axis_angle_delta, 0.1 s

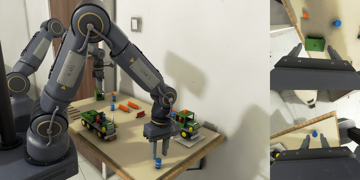R 344 -426 73, 0 0 -100, -97 26 0, 36. L 564 287 85, 0 0 -100, -39 -92 0, 91. Base. Camera -162 -840 531, 64 69 -33, 74 -67 2

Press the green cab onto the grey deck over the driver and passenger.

right position: 0.0 0.0 0.0
left position: 0.0 0.0 -3.5; rotation: -0.69 0.18 -0.70 0.3
base: 0.0 0.0 0.0
